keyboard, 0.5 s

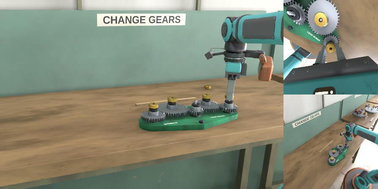R 314 328 1047, 0 100 0, 26 0 97, 29. Base. Camera 408, 1 30 95, 100 -2 0

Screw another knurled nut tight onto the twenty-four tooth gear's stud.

> a1 e41 x28
